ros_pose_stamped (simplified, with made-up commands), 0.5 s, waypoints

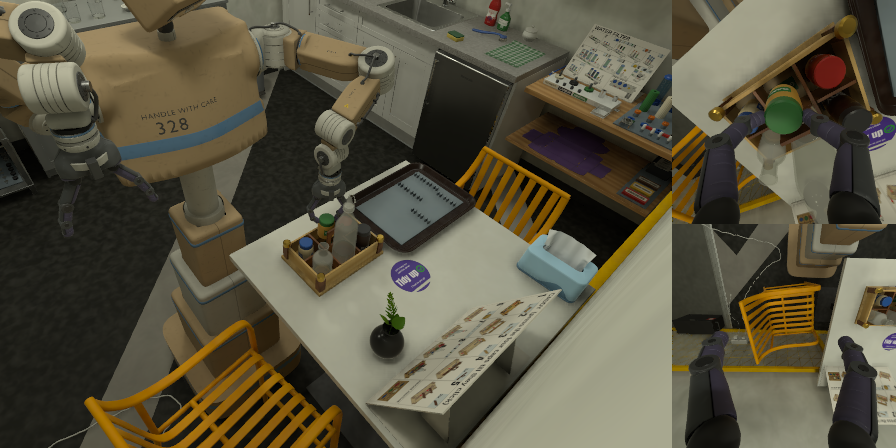R 337 -279 1406, 0 0 -100, 0 100 0, 126, tips 0 -74 146, 0 74 147. L 338 232 1085, 0 0 -100, 48 88 0, 39, tips 0 28 145, 0 -27 146. Base. Camera 976 -337 1947, -50 48 -72, 64 77 6
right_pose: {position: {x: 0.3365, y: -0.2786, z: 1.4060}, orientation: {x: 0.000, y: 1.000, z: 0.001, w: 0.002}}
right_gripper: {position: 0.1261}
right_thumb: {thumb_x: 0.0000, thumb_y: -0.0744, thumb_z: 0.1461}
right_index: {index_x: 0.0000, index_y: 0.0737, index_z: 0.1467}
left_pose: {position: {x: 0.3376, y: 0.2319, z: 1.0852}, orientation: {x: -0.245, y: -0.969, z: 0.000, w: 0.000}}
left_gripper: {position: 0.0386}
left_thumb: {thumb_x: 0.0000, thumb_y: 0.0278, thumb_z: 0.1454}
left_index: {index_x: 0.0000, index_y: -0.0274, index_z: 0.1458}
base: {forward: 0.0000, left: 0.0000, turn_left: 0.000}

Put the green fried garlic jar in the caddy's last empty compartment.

right_pose: {position: {x: 0.3367, y: -0.2791, z: 1.4058}, orientation: {x: 0.000, y: 1.000, z: 0.001, w: 0.002}}
right_index: {index_x: 0.0000, index_y: 0.0736, index_z: 0.1468}
left_pose: {position: {x: 0.3385, y: 0.2323, z: 1.0624}, orientation: {x: -0.245, y: -0.969, z: 0.001, w: -0.001}}
left_gripper: {position: 0.0238}
left_thumb: {thumb_x: 0.0000, thumb_y: 0.0033, thumb_z: 0.1364}
left_index: {index_x: 0.0000, index_y: 0.0066, index_z: 0.1319}
base: {forward: 0.0000, left: -0.0002, turn_left: 0.000}
